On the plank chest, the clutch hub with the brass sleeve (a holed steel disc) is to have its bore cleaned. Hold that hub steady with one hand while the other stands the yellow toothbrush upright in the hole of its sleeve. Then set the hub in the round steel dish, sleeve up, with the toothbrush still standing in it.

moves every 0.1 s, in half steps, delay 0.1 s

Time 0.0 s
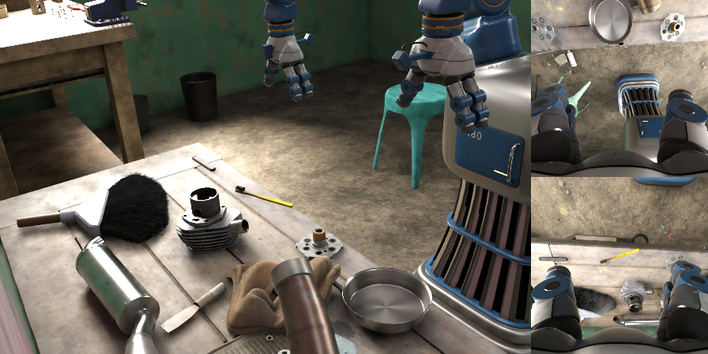C527 R506594556500600500553500415114t500428616i515570617m485570617e564511598 L564577454500600500447500585115t500572616i515429617m485429617e634503482

hold
R500504500 L500504500
R500518500e500518500 L500518500e500518500
R500532500e500534500 L502532499e500534500
R501534502e502536501 L502534499e502538501
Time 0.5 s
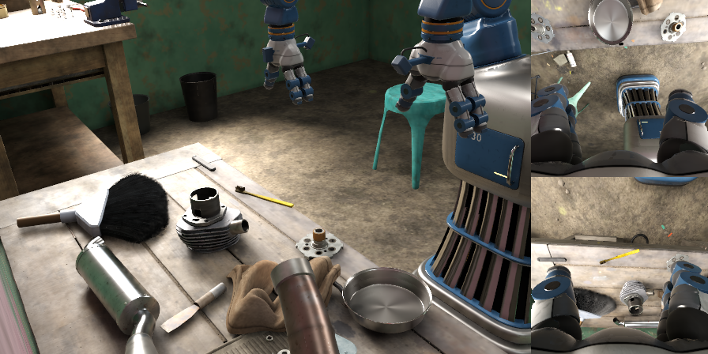C527 R506599556500600500553500415114t500428616i515570617m485570617e563515598 L564582454500600500447500585115t500572616i515429617m485429617e634507481

R500520500e502524501 L500520500e502524501
hold
hold
hold
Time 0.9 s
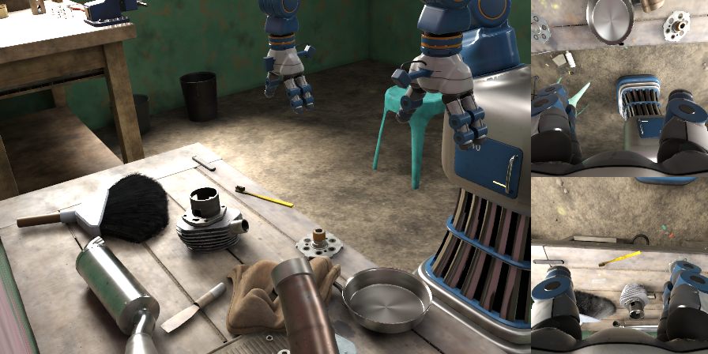C527 R505601556500600500553500415114t500428616i515570617m485570617e564518598 L564584454500600500447500585115t500572616i515429617m485429617e634510482

hold
hold
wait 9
R500502500500508500500t500503500i500496500m500496500 L499502502501508502500t500497500i500505500m500505500
R498504501500520500500t500510500i500490500m500490500 L495508505503520503500t500490500i500510500m500510500
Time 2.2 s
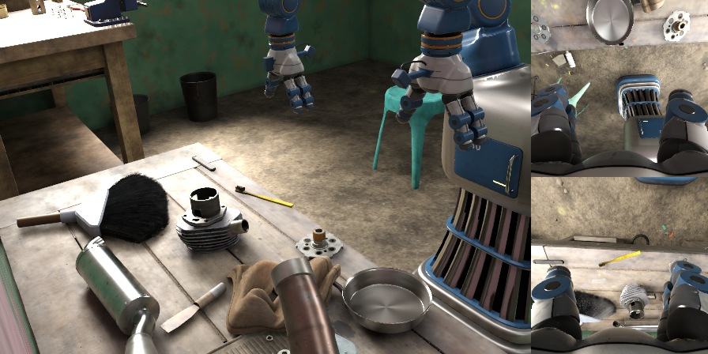C527 R505602556500600500552500414114t500428616i515570617m485570617e563518598 L564584454500600500448500586115t500572616i515429617m485429617e634510481

R495510497500534500500t500512500i500488500m500488500 L490514507504536505500t500488500i500512500m500512500
R495514495500548500500t500511499i500490499m500490499 L484520509506552507500t500489499i500511499m500511499
R495520495500562500500t500510499i500490499m500490499 L478524512505566511500t500489499i500511499m500511499
R493522496500572500500t500511500i500489500m500489500 L477528513506574515500t500489500i500511500m500511500
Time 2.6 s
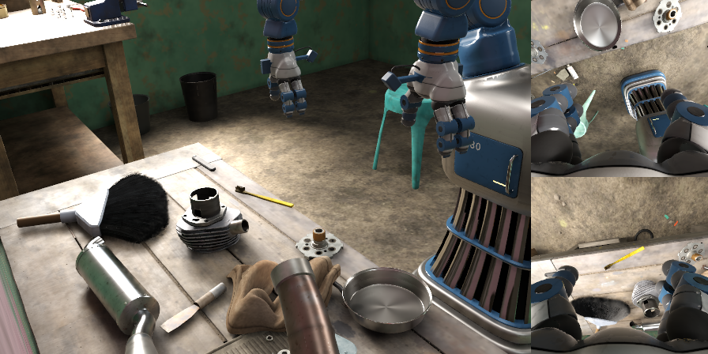C527 R504604556500600500523500403094t500441616i515558618m485558618e563519595 L561588456496600504478495598094t500560616i515443618m485443618e633513478

R490522494500574500500t500512499i500488499m500488499 L477530515504576515500t500488500i500512500m500512500
R490522494502574499500t500512497i500488497m500488497 L475530515503576518500t500488500i500512500m500512500
R493522496502574499500t500512494i500488494m500488494 L475530515501576518500t500488500i500512500m500512500
R492520494501574502500t500513493i500487493m500487493 L477528515500576521500t500488500i500512500m500512500
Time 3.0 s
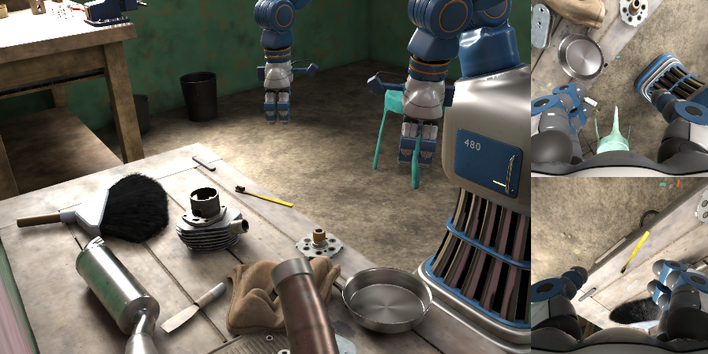C527 R502609554501600501467501406068t500454615i515545616m485545616e561522590 L555595459488599512537493593068t500547616i515455617m485455617e633519473

R492522494501574502500t500512494i500488494m500488494 L477528515500576523500t500488500i500512500m500512500
R490522494500574500500t500511497i500488497m500488497 L477530515498574523500t500498500i500502500m500502500e500538469
R491522496500574500500t500510498i500489498m500489498 L475530513496574524500t500493498i500506499m500506499e500540471
R493520496502574499500t500511499i500488499m500488499 L475530515495574526500t500496500i500504500m500504500e499540473
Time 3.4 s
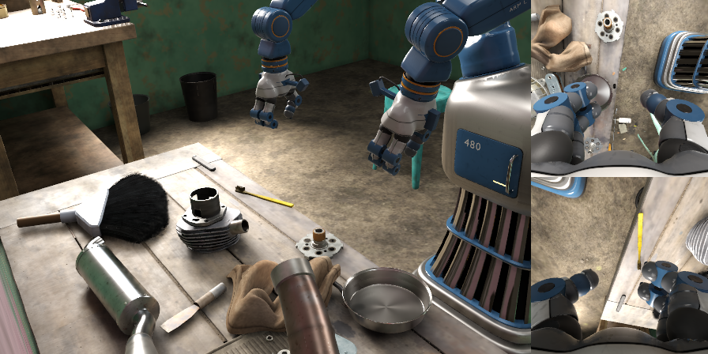C527 R500614553501600501421501439041t500467609i515531610m485531610e560525585 L550602463481596520582504557049t500537616i515465617m485465617e632527467

R492520494502574501500t500513500i500488500m500488500 L477528515492574529500t500495499i500504499m500504499e499540473
R492522494501574502500t500502499i500499499m500499499 L477530515492572529500t500499500i500501500m500501500
R490522494501574502500t500505497i500496498m500496498 L475530515490572530500t500497499i500503499m500503499
R490522494501574502500t500504500i500496500m500496500 L477530515488572532500t500493498i500506499m500506499
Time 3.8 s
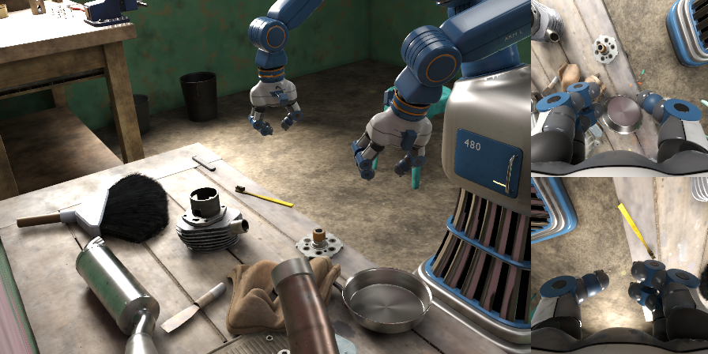C527 R498619552501600501400501492023t500477608i515522609m485522609e559529579 L544608466474593527596526504042t500533615i515468617m485468617e631536462

R490522494501574502500t500503499i500498500m500498500 L477528513487570535500t500499500i500501500m500501500
R493522496500574500500t500505498i500496499m500496499 L477528513487568535500t500497500i500503500m500503500
R493522496502574499500t500502500i500497500m500497500 L475530515485568535500t500503502i500498501m500498501
R493522496502574501500t500502499i500498499m500498499 L475530515484568538500t500503501
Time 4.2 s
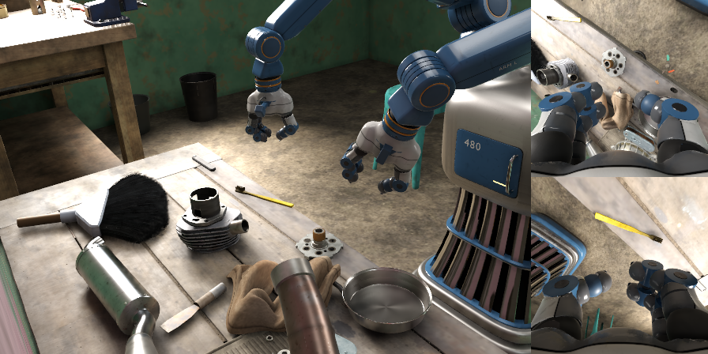C527 R496625551502600501412501547015t500481606i515519609m485519609e558534574 L539615469467588535575547453035t500529615i515471617m485471617e631547458

R492522494501574502500t500500502i500499501m500499501 L477530515482566540500
R490520494501574502500t500501500i500499500m500499500 L477530515480564541500
R490522494502574501500t500504498i500496498m500496498 L475530515478564541500i500499500m500499500
R490522494502574501500t500501500i500499500m500499500 L475530515478562541500
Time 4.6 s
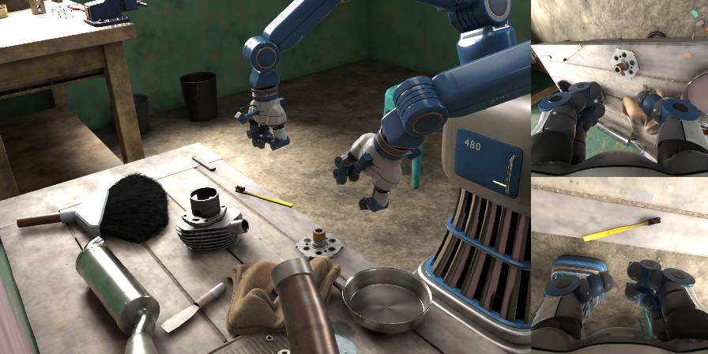C527 R494629550502600502452499587013t500482607i515517609m485517609e558540569 L533622472460582541525553419040t500532616i515470617m485470617e629559456

R492522494502574501500t500502499i500498499m500498499 L478534517476560542500
R493522496502574501500t500499501i500501501m500501501 L478540517474558540500
R491522496503574503500t500498502 L480546518473556537500
R490522494501572504500i500501501m500501501 L481550520470556535500
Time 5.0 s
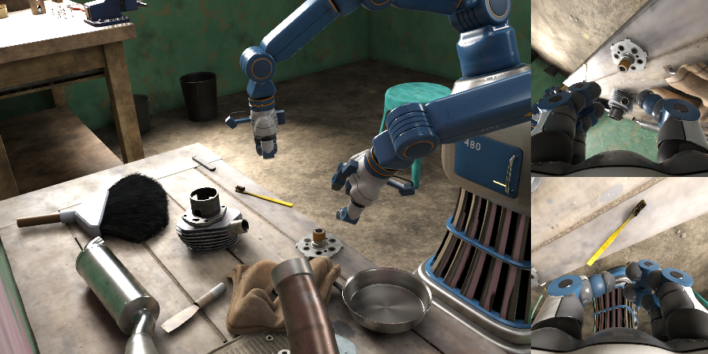C527 R492635548502600503507497600010t500483606i515516608m485516608e557547565 L528630476456577546471536411040t500532616i515469617m485469617e627572458

R492524494501566502500t500499501 L483552519470552533500
R491528496501558502500 L482548517473546530500
R491534496501542502500 L487540514479536522500
R491540496500526500500 L491528511486524516500
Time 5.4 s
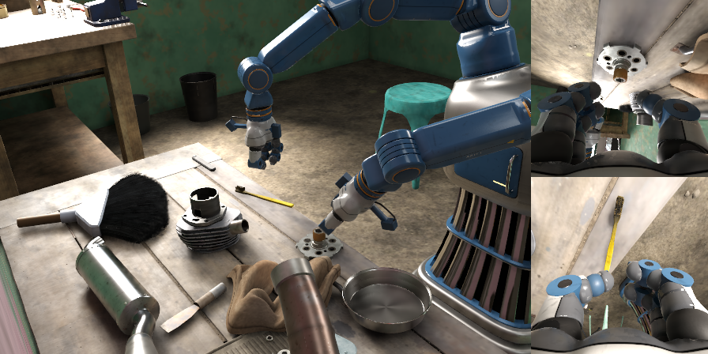C527 R489641547502600503552497585012t500482608i515516609m485516609e556555563 L524642480455576547434508425041t500532616i515469617m485469617e623581462

R491542496500512500500 L495514505492512508500
R491540498
R493532498
R495522497 L502498499500500500500
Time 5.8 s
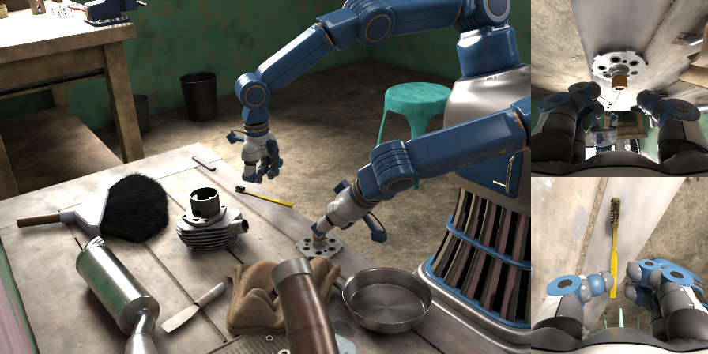C527 R487650547502600503559496581012t500482608i515516609m485516609e555566565 L523644481455576547428500431041t500532616i515469617m485469617e622583463

R498510499
R500504500
hold
R500498500500502500500
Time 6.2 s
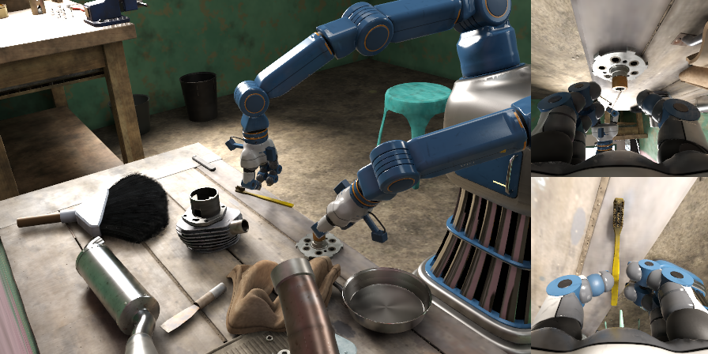C527 R487652546502600503559497581012t500482608i515516609m485516609e554568565 L523644481455576547428500431041t500532616i515469617m485469617e622583463

hold
hold
R500508500
R501518498
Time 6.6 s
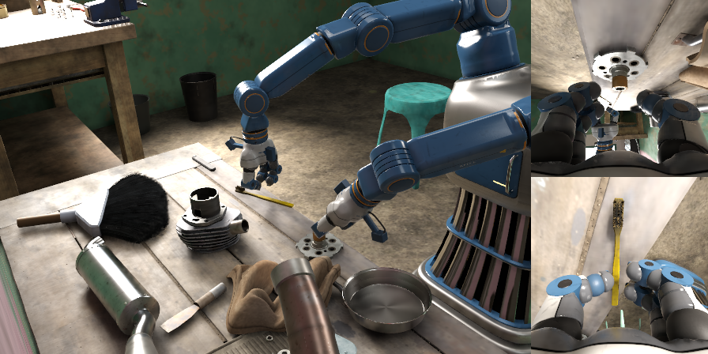C527 R487652546502600503559497580012t500482608i515516609m485516609e554569565 L523644481455576547428500431041t500532616i515469617m485469617e622583463

R501526498500502500500
R499528498
R500522500
R500516500
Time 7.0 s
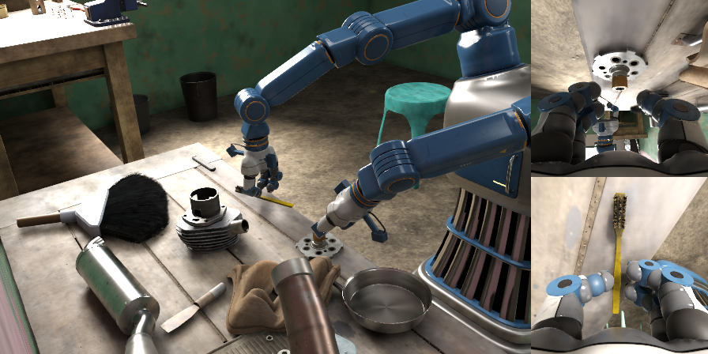C527 R487658546502600503560496580012t500482608i515516609m485516609e554576566 L523644481455576547428500431041t500532616i515469617m485469617e622583463

hold
hold
hold
Rt500502500i500498500m500498500
Rt500505500i500495501m500495501
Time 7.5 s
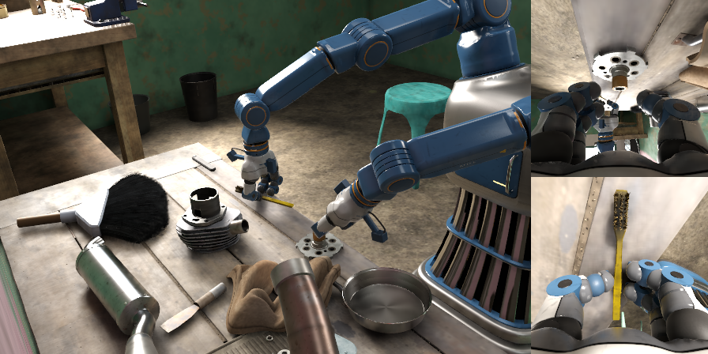C527 R487659546502600503560497580011t500482608i515516609m485516609e554577566 L523644481455576547428500431041t500532616i515469617m485469617e622583463

hold
Rt500505501i500494503m500494503
Rt500505500i500493501m500495501
Rt500501499i500498498m500498498
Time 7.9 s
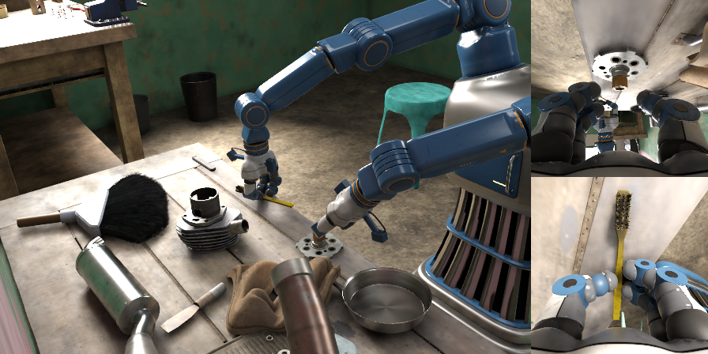C527 R487659546502600503560497580002t500487608i515512612m485512612e554577566 L524644481455576547428500431041t500532616i515469617m485469617e622583463

Rt500501497i500498496m500498496
R502498499
R502490501
R500482500t500503499i500498500m500497500
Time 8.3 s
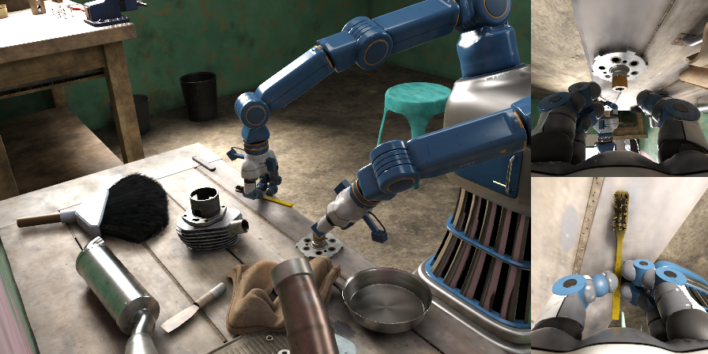C527 R487658546502600503560497580002t500487607i515511609m485511609e554575566 L523644481455576547428500431041t500532616i515469617m485469617e622583463

R500478500t500504498
R500474500i500497500m500497500
R500468500t500504497i500496498m500496498
R502466499t500504497
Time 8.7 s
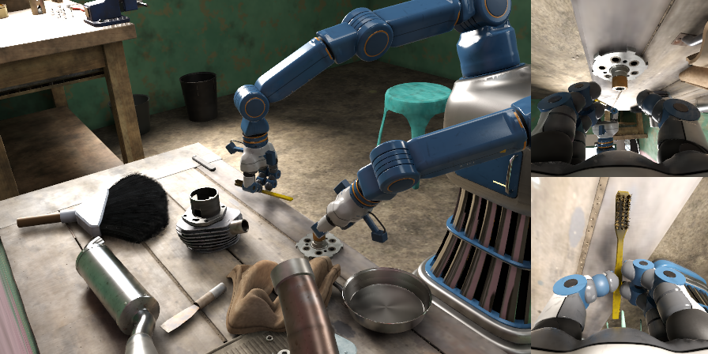C527 R487653546502600502560497580001t500488607i515511611m485511611e554569565 L523644481455576547428500431041t500532616i515469617m485469617e622583463

R502466499i500495497m500495497
R501478502
R501492502
hold
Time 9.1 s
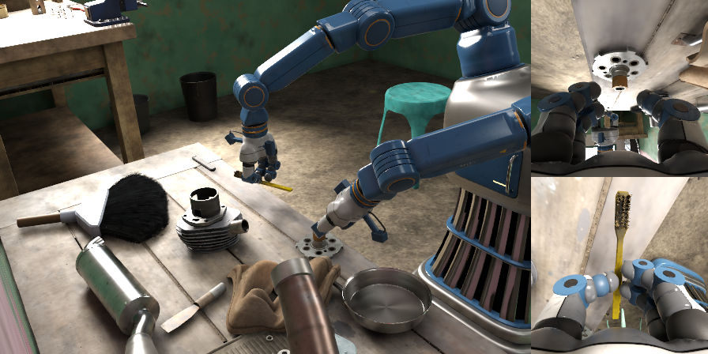C527 R487648546502600503560497580001t500487607i515511611m485511611e555565565 L523644481455576547428500431041t500532616i515469617m485469617e622583463

hold
R503492495496492499500 L497506505
R506486490489482497500 L493514510
R508474485478470496500 L488522516
R513466480470456496500 L484526517
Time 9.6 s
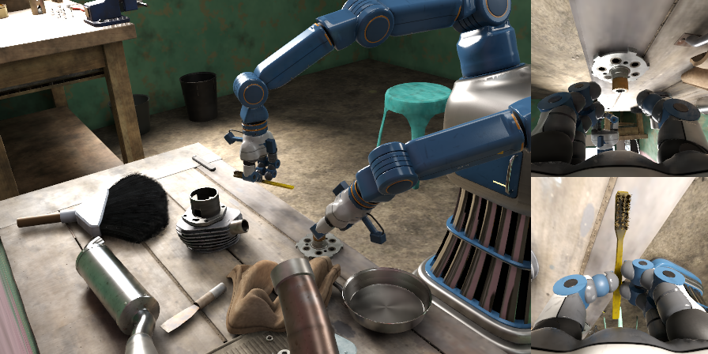C527 R488646544504600497552501585001t500487607i515511611m485511611e554560566 L522647482455576547428500431041t500532616i515469617m485469617e620585466

R516458475463446500500 L486524516
R517454472459442501500 L487520514
R519450470456442506500 L489516513
R519452470455442510500 L492514508
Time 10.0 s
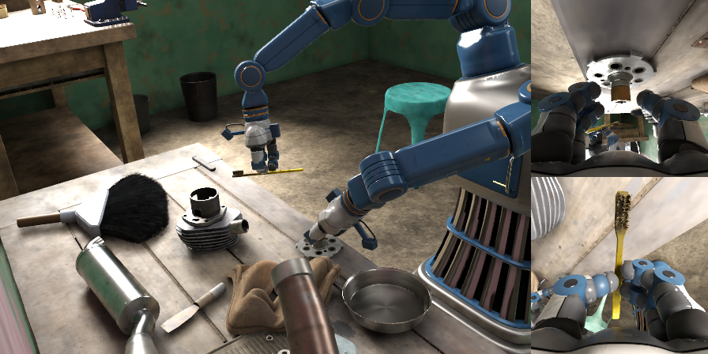C527 R491637538510595471514528595001t500487607i515511611m485511611e552550575 L519652486455576547428500431041t500532616i515469617m485469617e616588470

R519452470452444515500 L495508505
R519456470451446518500 Lt500498500i500503500m500503500
R520462467450448522500 Lt500495500i500505500m500505500
R521468465451450526500
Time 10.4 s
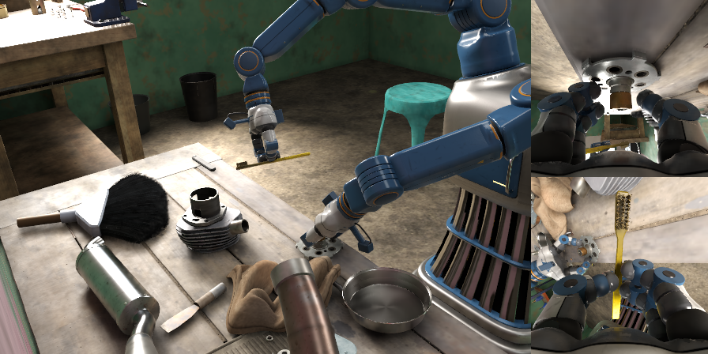C527 R495627531517581444470558576001t500487607i515511611m485511611e551547586 L518654487455576547428500431039t500532616i515470617m485470617e616589472

R524476460450454529500 Lt500495500i500505500m500505500
R526486458446458532500 Lt500495500i500505500m500505500
R527490455446462536500 Lt500495500i500505500m500505500
R527490455447466540500 Lt500495500i500505500m500505500
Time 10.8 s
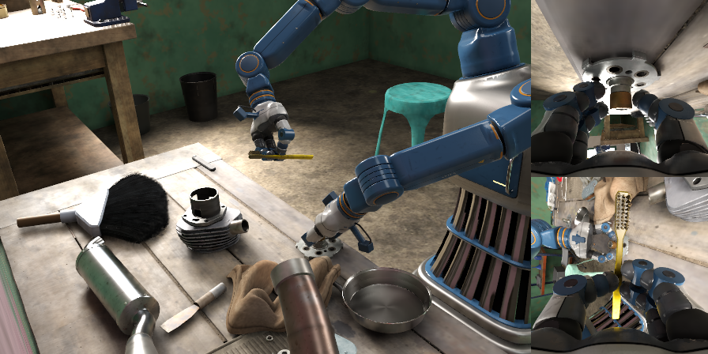C527 R500622522522560423435568534001t500487607i515511611m485511611e549553594 L518654487455576547428500431028t500526616i515475618m485475617e616589472

R527490455445470542500 Lt500501500i500500499m500505500
R528492453445474542500 Lt500501500i500500499m500505500
R528492453444478545500 Lm500505500
R528492453444482547500 Lm500506500
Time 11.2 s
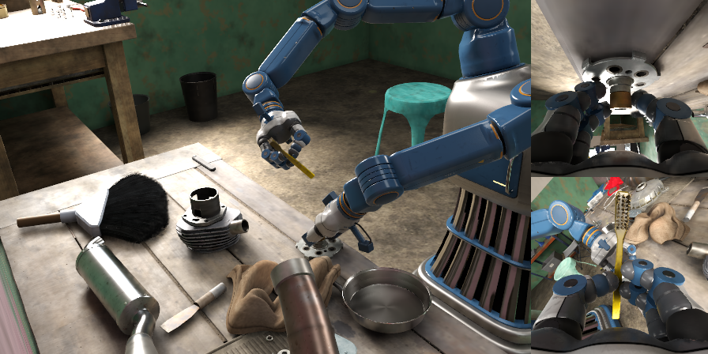C527 R506620511526533409412548492001t500487607i515511611m485511611e547565598 L518653487455576547428500431026t500526616i515475618m485480618e616589472

R527494455448488546500 Lm500506500
R524496454452494543500 Lm500507502
R522502452462498534500 Lt500499499m500507502
R522510452475498522500 Lt500495498i500503499m500504497
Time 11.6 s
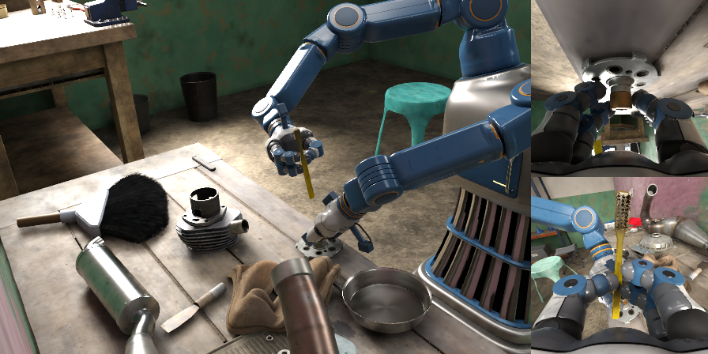C527 R512620501527506404404510474001t500487607i515511611m485511611e548579597 L518653487455576547428500431023t500526616i515475617m485485620e616589472

R519518455489498511500 Lt500493497i500505498m500505494
R513524463497500503500
R508524475 Lt500494498i500504499
R504522486 Li500504499m501501499
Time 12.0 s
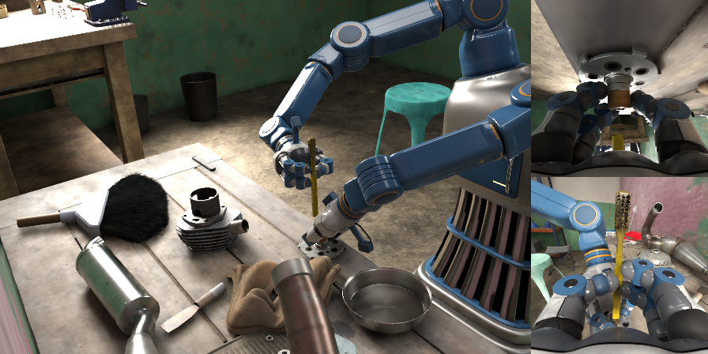C527 R515624492527500404404500473001t500487607i515511611m485511611e550586589 L518654487455576547428500431016t500522614i516478616m484489616e616589472

R503516495 Lt500495498i499505498m501502499
R501512498 Lt500494497i499506497m501503498
hold
Lt500494497i499507497
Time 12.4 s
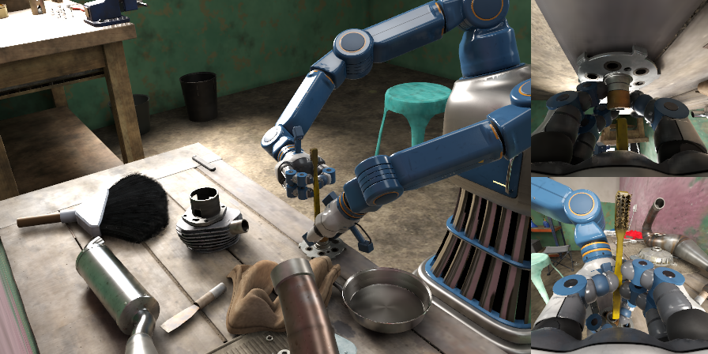C527 R515628491527500404404500473001t500487607i515511611m485511611e551588587 L518654487455576547428500431014t500521614i516478616m484489616e616589472

Lt500493497i499508497m502503499
Lt500492496i499509496m502504498
Rm500494496 Lt500491495i499510495
Lt500491495i499511495
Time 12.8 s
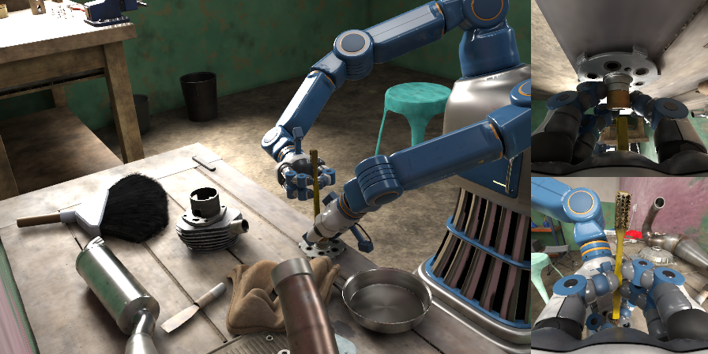C527 R515628491527500404404500473001t500487607i515511611m485511611e551588587 L518654487455576547428500431013t500520614i516478616m484490616e616589472

hold
Li498511495
Lt500493497i499508496m501502499
Lt500498499i500503499m500501500
Lt500501500i500499500m500499500
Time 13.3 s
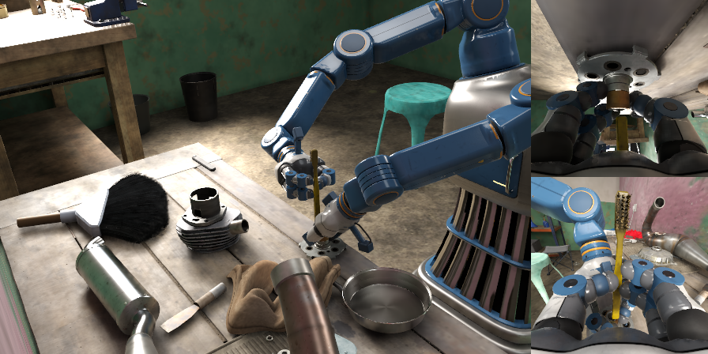C527 R515628491527500404404500473001t500487607i515511611m485511611e550588587 L518653487455576547428500431013t500520614i516478616m484490616e616589472

Lt500501500i500499500m500499500
Lt500502500i500498500m500498500
Lt500502500i500498500m501497500
Lt500506500i500494500m501491500
